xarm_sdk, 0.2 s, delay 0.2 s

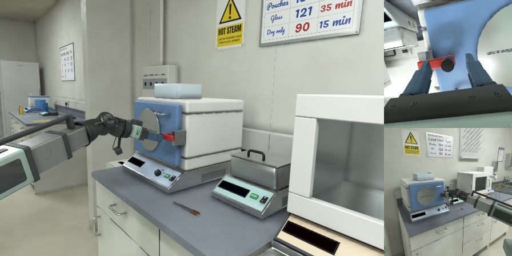R 432 729 1082, 67 67 -31, -71 71 0, 65. Camera 664 -285 1276, -8 99 -15, 100 8 2
arm.set_servo_cartesian([431.5, 729.4, 1081.8, -179.5, 71.9, -134.5])
arm.set_gripper_position(585)

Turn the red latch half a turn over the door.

arm.set_servo_cartesian([367.9, 666.6, 1083.6, -179.5, 71.9, -134.5])
arm.set_gripper_position(848)
